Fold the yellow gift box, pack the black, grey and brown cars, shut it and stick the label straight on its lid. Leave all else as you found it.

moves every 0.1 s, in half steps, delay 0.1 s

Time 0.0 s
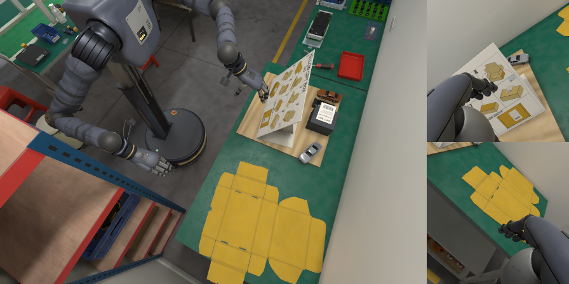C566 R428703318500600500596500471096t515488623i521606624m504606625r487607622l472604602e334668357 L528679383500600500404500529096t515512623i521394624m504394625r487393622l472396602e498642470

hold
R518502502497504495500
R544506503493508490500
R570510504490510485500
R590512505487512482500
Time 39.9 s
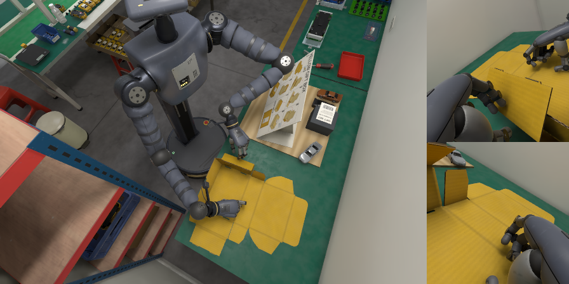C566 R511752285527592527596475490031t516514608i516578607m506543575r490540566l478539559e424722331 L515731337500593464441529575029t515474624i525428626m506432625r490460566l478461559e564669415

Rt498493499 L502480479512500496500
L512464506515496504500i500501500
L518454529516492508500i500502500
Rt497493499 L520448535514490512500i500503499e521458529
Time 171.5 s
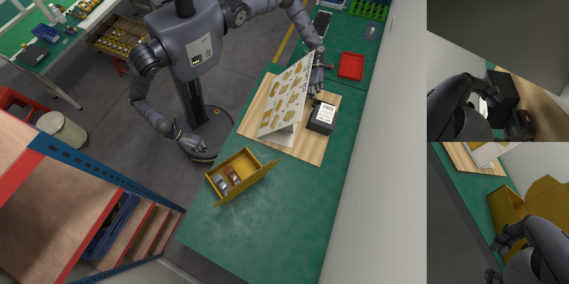C566 R467739347519593469597478495025t515527624i523567625m506567625r490540566l479540559e383720416 L625736425540578452555521581054t515488624i524419625m506418625r490460566l479461560e581663521

L500500500
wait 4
L497500500
hold
L500500500
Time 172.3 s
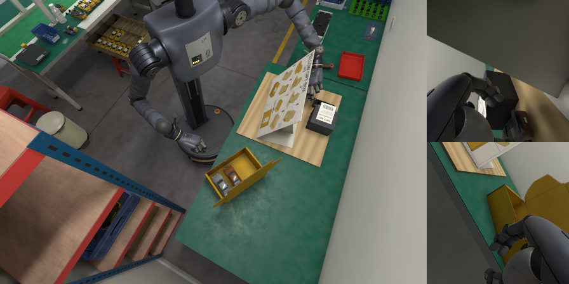C566 R467739347519593469597478495025t515527624i523567625m506567625r490540566l479540559e383720416 L625736425540578452555521581054t515488624i524419625m506418625r490460566l479461560e581663521

hold
hold
L502506496t500506500i500493500m500494500
L503512490500502500500
L506520488e494540492
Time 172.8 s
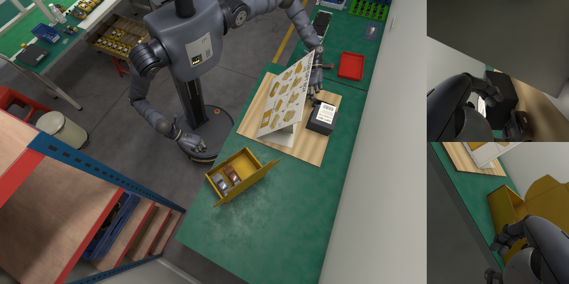C566 R467739347519593469597478495025t515527624i523567625m506567625r490540566l479540559e383720416 L625736425540578452555521581056t515489624i524418625m506417625r490460566l479461560e581664521

L510526486500502500500e492554486
L517532486e493556480
L522532486e497550475
L519528489
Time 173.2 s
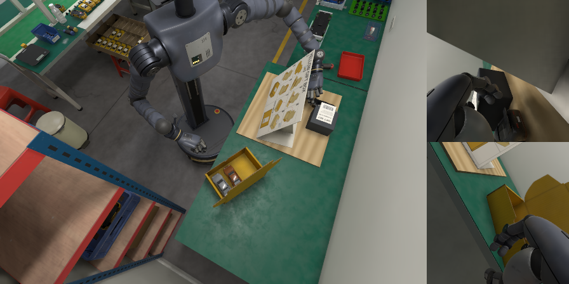C566 R467739347519593469597478495025t515527624i523567625m506567625r490540566l479540559e383720416 L627741422539578452557521580066t515494624i524412625m506413625r490460566l479461560e579675518

L514520492
L505512497
hold
hold
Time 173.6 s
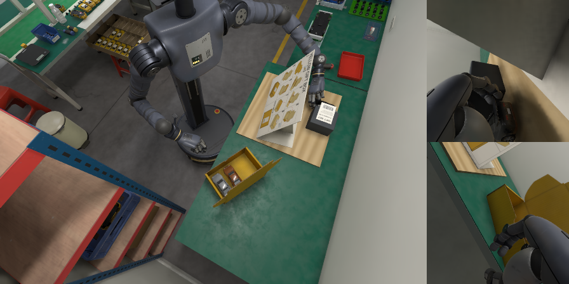C566 R467739347519593469597478495025t515527624i523567625m506567625r490540566l479540559e383720416 L631747420539578452556521580066t515494624i524412625m506413625r490460566l479461560e579681514

Lt500495500i500504500m500504500
Lt500494500i500505500m500505500
Li500505500m500505500
Lt500495500i500505500m500505500
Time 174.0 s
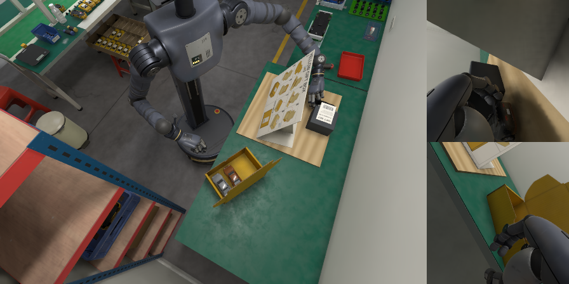C566 R467739347519593469597478495025t515527624i523567625m506567625r490540566l479540559e383720416 L631747420539578452556521580060t515490624i524416625m506416625r490460566l479461560e579681514

Lt500496500i500505500m500505500
Lt500496500i500505500m500505500
Lt500496500i500505500m500505500
Lt500499500i499500500m500501500
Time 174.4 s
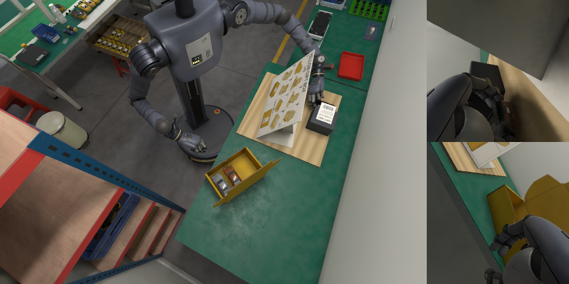C566 R467739347519593469597478495025t515527624i523567625m506567625r490540566l479540559e383720416 L631747420539578452556521580050t515486624i524421625m506421625r490460566l479461560e579681514

Lt501491499i499503500m500503499r500500499l500500499
Lt501482497i499507499m500507498r500500497l500500497
Lt502476495i499511498m500510497l501500497
Lt501478496i499512498r500500497
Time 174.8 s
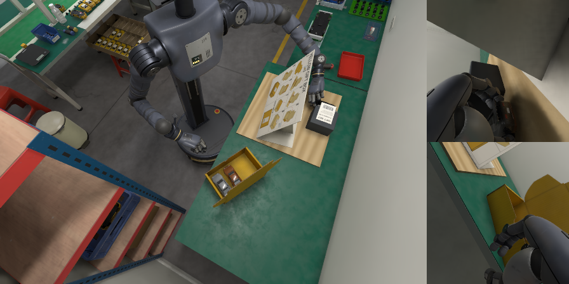C566 R467739347519593469597478495025t515527624i523567625m506567625r490540566l479540559e383720416 L631747420539578452556521580048t515485624i524422626m506423625r490460565l479461558e579681514

L500500500t501477496i499514498m500511498r500500497l501499497
Li499515498
Lr500500497
Lt502477495i498514498m500509498r500500497l500500498
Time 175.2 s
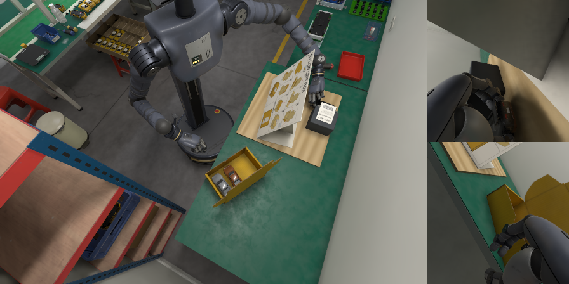C566 R467739347519593469597478495025t515527624i523567625m506567625r490540566l479540559e383720416 L631747420540578452556521580045t515484624i524422626m506425625r490460561l479460555e579681514

hold
Lt503476495r500499497l500500498
hold
L501500502
L503498505r500499499l500499499
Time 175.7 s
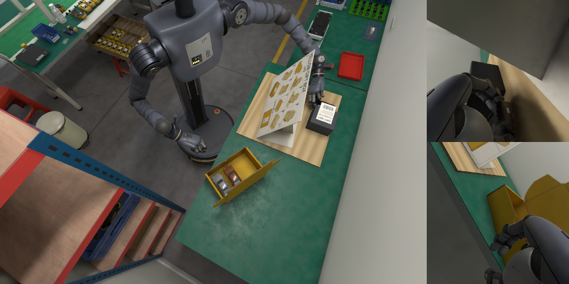C566 R467739347519593469597478495025t515527624i523567625m506567625r490540566l479540559e383720416 L631747420540578452556521580045t515484624i524422626m506425625r490460558l479460552e579681514

L507496513
L511496529e491504511
L516498543r499499499l500499499e486510515
L521500549e488508514
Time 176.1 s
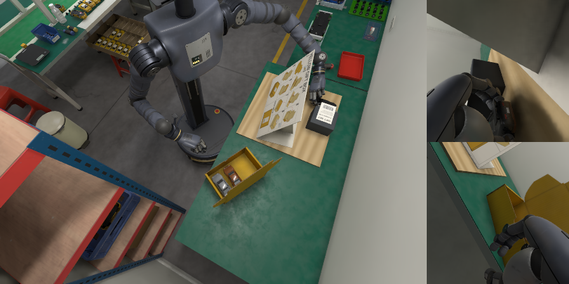C566 R467739347519593469597478495025t515527624i523567625m506567625r490540566l479540559e383720416 L633746424539578452556521580045t515484624i524422626m506425625r490459557l478459551e578681515

L521500549e491502511
L515502538e493502507
L510504525e495506503
L504504512
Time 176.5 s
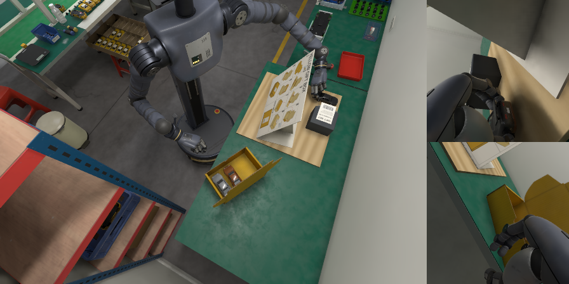C566 R467739347519593469597478495025t515527624i523567625m506567625r490540566l479540559e383720416 L637746434539578451557521580045t515484624i524423626m506425625r490458556l478458551e576682518

hold
hold
Lt502482497i499510498m500507499r500499500
L502498499503500500500t501494500i500503500m500502500
L509498491513496505500t500501500i500499500m500499500r500501500
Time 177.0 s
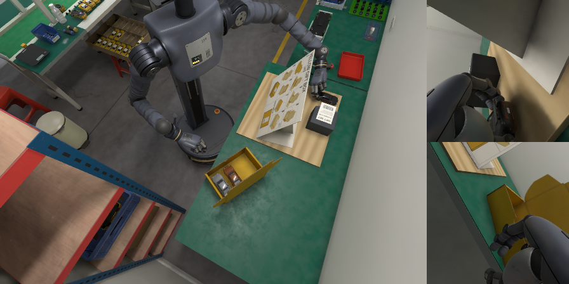C566 R467739347519593469597478495025t515527624i523567625m506567625r490540566l479540559e383720416 L637747435539578452557521580045t515484624i524422626m506425625r490458556l478458551e576682518

L517498486525492511500t500502500i500498500m500498500r500501500
L521500485531492512500t500503500i499497500m500496501
L524502485531490512500t500504500i500496500m500495501
L524500485531490512500t500511500i500489500m500487500r500501502l501502502
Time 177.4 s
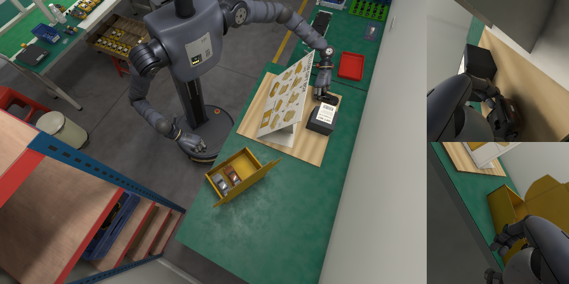C566 R467739347519593469597478495025t515527624i523567625m506567625r490540566l479540559e383720416 L640747433535588469551509585052t515487625i524420626m506421625r490458556l478458550e580679513

L521498485531490512500i500490500r500501506l501502505
L520496483531490512500t500507500
L518496484528492512500t500502500
L513498491517494507500r500500502l500501504
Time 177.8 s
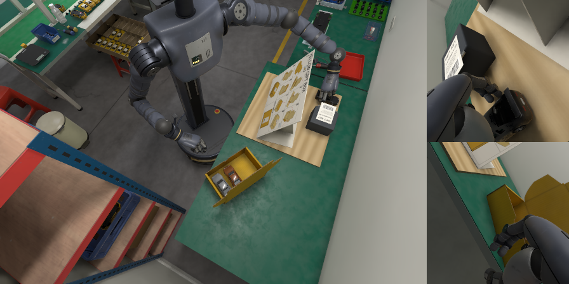C566 R467739347519593469597478495025t515527624i523567625m506567625r490540566l479540559e383720416 L644747431529595490545495589073t515497625i524409626m506410625r490460561l479460555e586678502

Lr500500502
Lr500500502l500500503
Lr500500502
Lt500497500i499502500m500504501r500500503
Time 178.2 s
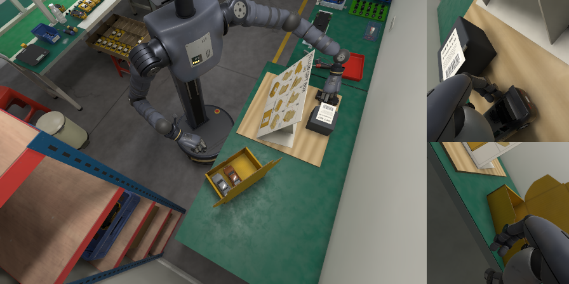C566 R467739347519593469597478495025t515527624i523567625m506567625r490540566l479540559e383720416 L646747430526597499543490590073t515497625i524409626m506409625r490460564l478461558e587679497

L500502497t500496500i499503500m500505501r500500502
Lm500505500
Lt500497500i500503500m500505500
Lt500497500m500505500
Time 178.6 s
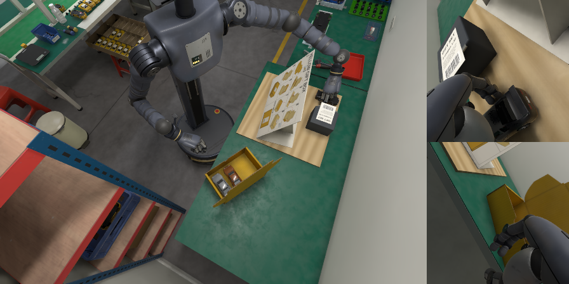C566 R467739347519593469597478495025t515527624i523567625m506567625r490540566l479540559e383720416 L646747429526596499543490590066t515494625i523412626m506414626r490460566l478461559e587679497

Lt500497500i500503500m500505500
Lt500496500i500503500m500505500
Lm500505500
Lt500496500i500503500m500505500
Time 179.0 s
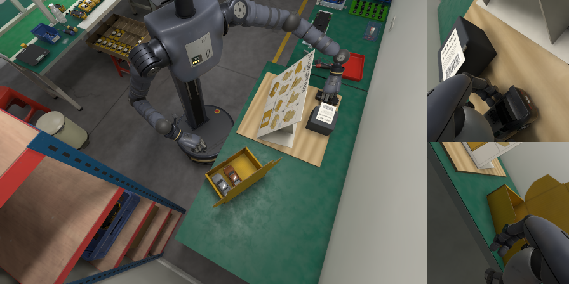C566 R467739347519593469597478495025t515527624i523567625m506567625r490540566l479540559e383720416 L646747429526596498543490590058t515490625i523415626m506420626r490460566l478461559e587679497

Lt500496500i500504500m500505500
Lt500496500m500500499
Lt500501500i500504500
L500500500i500505500
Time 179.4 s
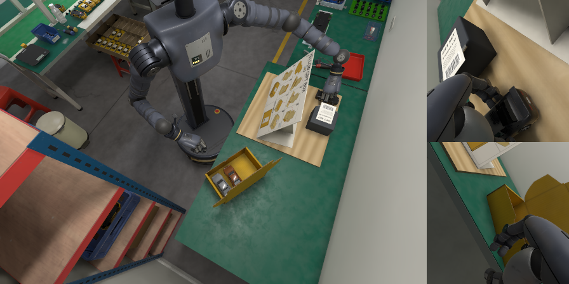C566 R467739347519593469597478495025t515527624i523567625m506567625r490540566l479540559e383720416 L646747429526596498543490590052t515488625i523419626m506423626r490460566l478461559e587679497

Li500505499
Li500506500
Lt500499500i500501500
Lt501488499i500505500m500504500r500500499
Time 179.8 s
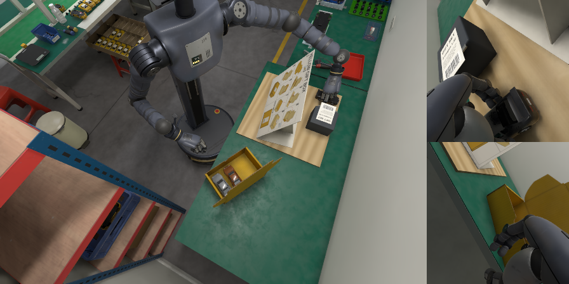C566 R467739347519593469597478495025t515527624i523567625m506567625r490540566l479540559e383720416 L646747429526596498543490590051t515490625i524424626m506422625r490460566l478461559e587679497

Lt502476496i499509498m500509498r500500497l501500497
Lt502470494i499514497m500513497
Li499515497r500500497
L499496498t502471493i498518496m500515496r500500497l501500498
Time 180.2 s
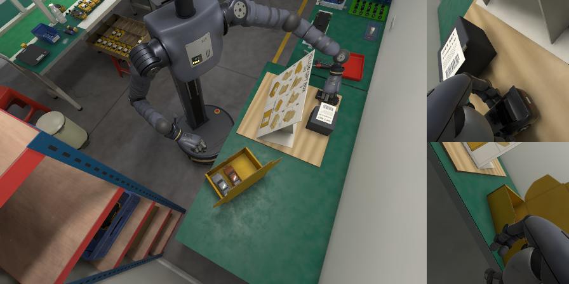C566 R467739347519593469597478495025t515527624i523567625m506567625r490540566l479540559e383720416 L646747430526596498543490590046t515485624i524424626m506424625r490460563l479461557e587679497

L499472498500502500500l501499498
L500444497500504503500r500500497l500500498
L498418494498508504500m499514496l500500498
L493400487497512507500i499517496r500499497l500500498
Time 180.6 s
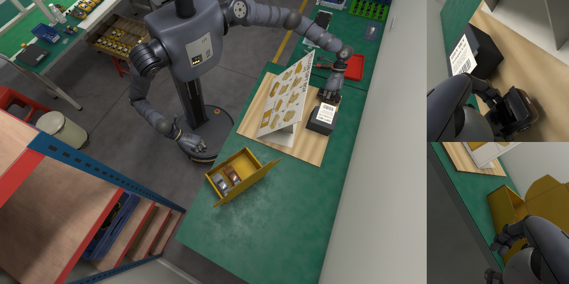C566 R467739347519593469597478495025t515527624i523567625m506567625r490540566l479540559e383720416 L646739429525597497545491589046t515485624i523425626m507425625r490460560l479460554e588676498

L489394481497514510500e515464490
L487396475497516510500
L483398473497516510500r500499498l500499499
L477400467497514510500
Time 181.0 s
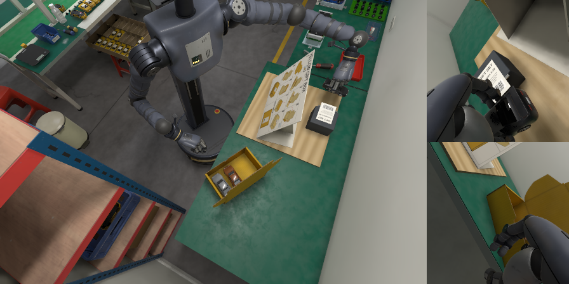C566 R467739347519593469597478495025t515527624i523567625m506567625r490540566l479540559e383720416 L643716424518598493555496583046t515486624i524425625m506425625r490459558l479460553e590669496

L469404463499514508500
L461410459497514507500r499499499l500499499
L453416455498514504500
L445422451500512503500
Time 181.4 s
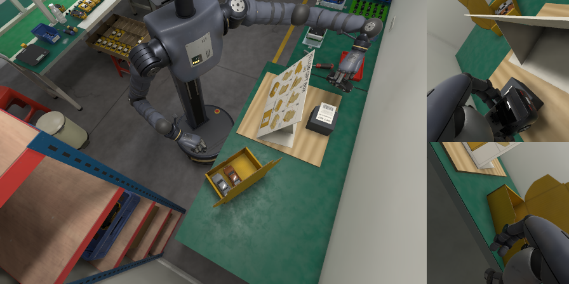C566 R467739347519593469597478495025t515527624i523567625m506567625r490540566l479540559e383720416 L635695416512599489564501577046t515486624i524425625m506425625r490458556l478459551e593665490

L437430447501512502500
L432436446500510500500e505484477
L425444443500508497500
L420452444499508496500
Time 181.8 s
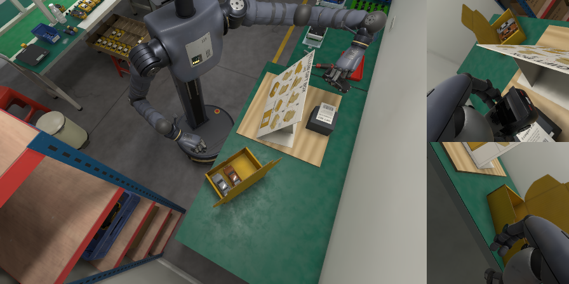C566 R467739347519593469597478495025t515527624i523567625m506567625r490540566l479540559e383720416 L621680404511599489570500571046t515486624i524425625m506425625r490458556l478458551e594662484

L416460445501508494500
L415466443501508494500
L412472442500506493500
L409480445501506492500
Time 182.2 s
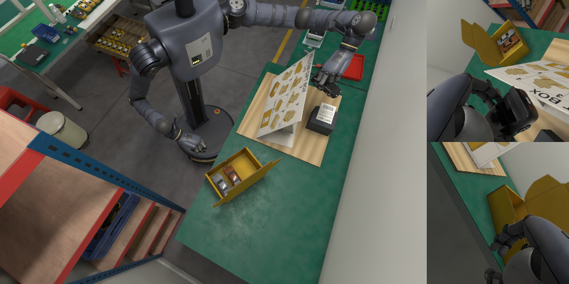C566 R467739347519593469597478495025t515527624i523567625m506567625r490540566l479540559e383720416 L602672392515598489574496567046t515486624i524425625m506425625r490458556l478458551e595661476

L406486447501506492500e499494454
L404492448500506493500e497494455
L403502451499506491500
L403514454499506491500
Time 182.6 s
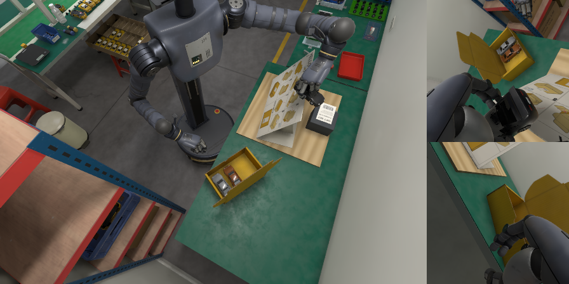C566 R467739347519593469597478495025t515527624i523567625m506567625r490540566l479540559e383720416 L584669381521597489576491564046t515486624i524425625m506425625r490458556l478458551e594660466

L405526457498504494500
L408538460497504495500
L415550460497506495500
L424560459
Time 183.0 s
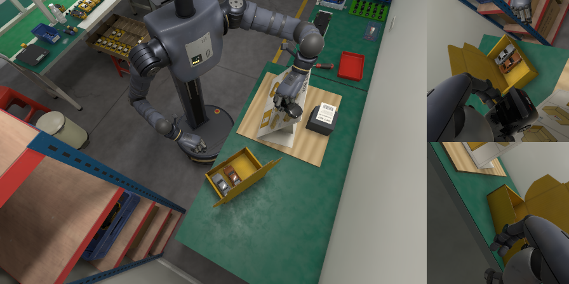C566 R467739347519593469597478495025t515527624i523567625m506567625r490540566l479540559e383720416 L563675372526596487578487561046t515486624i524425625m506425625r490458556l478458551e592663456

L432566453497504500500
L438570448
L445570444498502501500
L450570437
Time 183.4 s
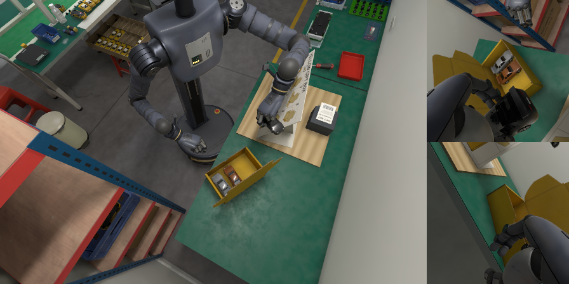C566 R467739347519593469597478495025t515527624i523567625m506567625r490540566l479540559e383720416 L546691360527595485580487559046t515486624i524425625m506425625r490458556l478458551e587671445

L454568432500500503500
L456568431
L459568429500500503500
L463568428500500503500
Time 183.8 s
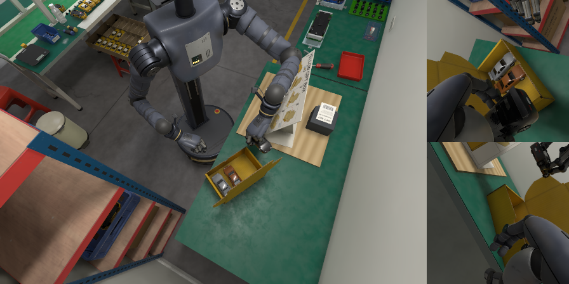C566 R467739347519593469597478495025t515527624i523567625m506567625r490540566l479540559e383720416 L535707345525596485580488559046t515486624i524425625m506425625r490458556l478458551e578678434

L465570427501502504500
L466570428
L475568444501502502500
L485564462e465512476
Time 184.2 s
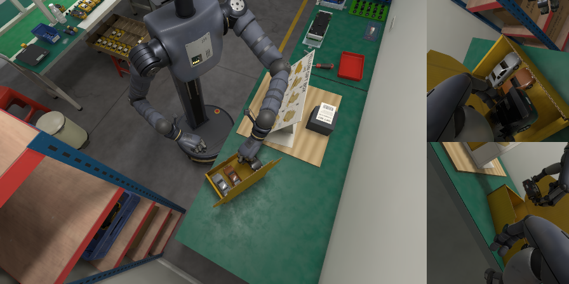C566 R467739347519593469597478495025t515527624i523567625m506567625r490540566l479540559e383720416 L528720331523596486581489558046t515486624i524425625m506425625r490458556l478458551e565683422

L495554479
L500538493
L500522500
hold
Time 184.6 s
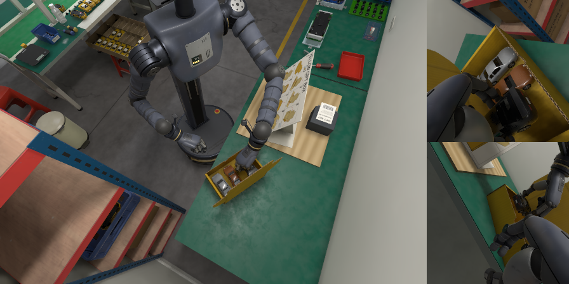C566 R467739347519593469597478495025t515527624i523567625m506567625r490540566l479540559e383720416 L525732325522597486581489557046t515486624i524425625m506425625r490458556l478458551e559686418

hold
hold
hold
L503514500
L503532500
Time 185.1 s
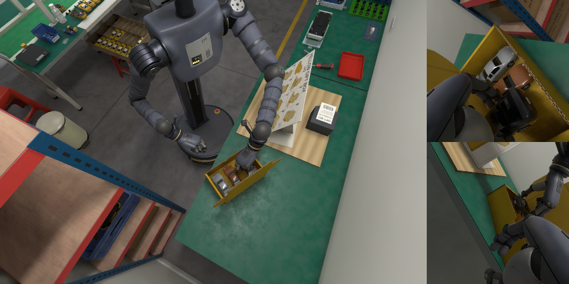C566 R467739347519593469597478495025t515527624i523567625m506567625r490540566l479540559e383720416 L525733325522596486581489557046t515486624i524425625m506425625r490458556l478458551e559686419

L502544499
L502548499
L500544500
L498534501
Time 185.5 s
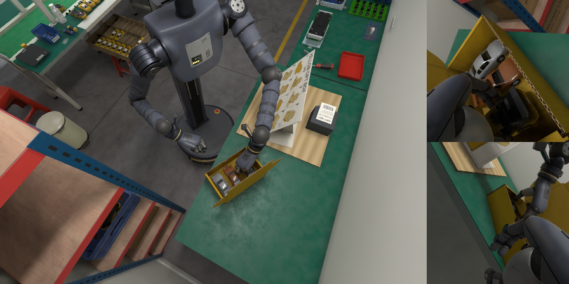C566 R467739347519593469597478495025t515527624i523567625m506567625r490540566l479540559e383720416 L526742325522597486581489557046t515486624i524425625m506425625r490458556l478458551e557690419

L497524500
L499518498
hold
hold
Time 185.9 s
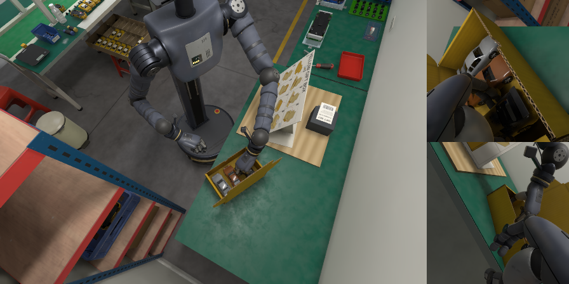C566 R467739347519593469597478495025t515527624i523567625m506567625r490540566l479540559e383720416 L526748325522596486581490557046t515486624i524425625m506425625r490458556l478458551e555692419

hold
L500502500t502477496i498513497m500510497
Lt501492499i499504499m500503499
Lt500501500i500499500m500499500
Lt500502500i501498500m500498500
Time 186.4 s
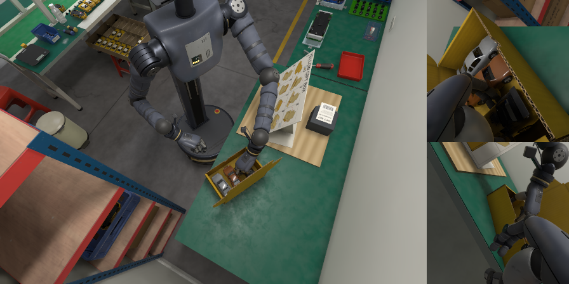C566 R467739347519593469597478495025t515527624i523567625m506567625r490540566l479540559e383720416 L526749325522596486581490557047t515487624i523425625m506425625r490458556l478458551e555692419

Lt500502500i501497500m500497500
Lt500502500i500497500m500497500
Lm500497500
L500496500
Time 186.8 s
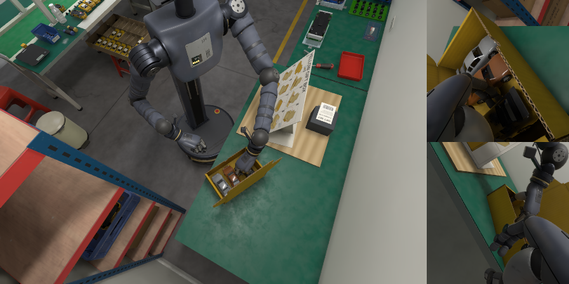C566 R467739347519593469597478495025t515527624i523567625m506567625r490540566l479540559e383720416 L526749325522596486581490557052t515489624i524422625m506423625r490458556l478458551e555692419

L500490500i500499500
L500474500i500498500
L501456502t500498500r500502503l500501501
L500432500t500497500i500499500m500499501r500502506l501502505
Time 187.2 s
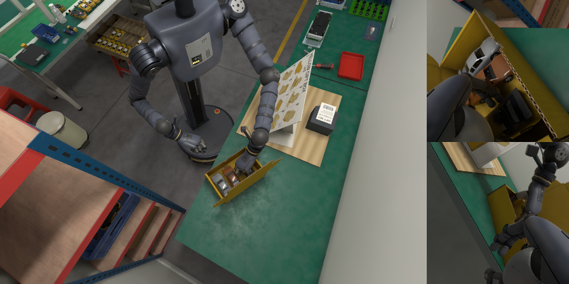C566 R467739347519593469597478495025t515527624i523567625m506567625r490540566l479540559e383720416 L526746325522596486581489557055t515491624i524420625m506420625r490458556l478458551e556691419

L498422501r500502505l500501504
L500448500l501502504
Lt500499500r500500502l501502503
L500500500l501501503
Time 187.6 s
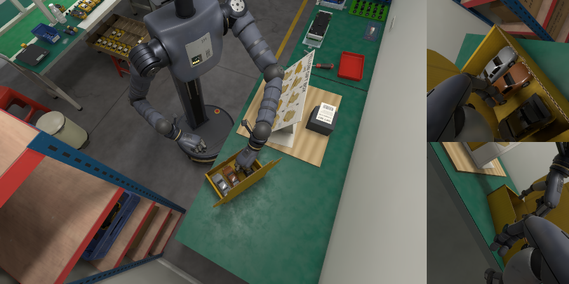C566 R467739347519593469597478495025t515527624i523567625m506567625r490540566l479540559e383720416 L526733325522596486581490557054t515488624i524419625m506419625r490460561l478460555e559686419

Lr500500502
R499496498t500498501i501501500m500501500 L501500502500498503500t500504500i500496500m500496500r500500502
R499478491507504500500 L505496504497488510500t500505500i500494500m500494500r500500502l500500501
R500458480516510501500i500501500 L512490506496476515500r500500502l500500501e519508523
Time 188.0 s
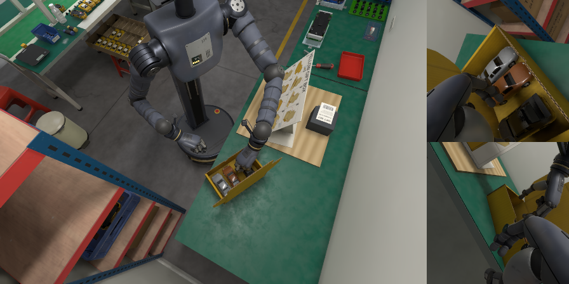C566 R467739347519593469597478495026t515526624i523567626m506567625r490540566l479540559e383720416 L526732325522597486581490558055t515488624i524419625m506418626r490460564l479461558e559686419

R503446473520512500500 L514490510496472518500e524510530
R505440469521510502500 L518494512495470521500
R508434467522510504500 L518494514495470521500
R509430464522512504500e540500398 L519492513494472519500
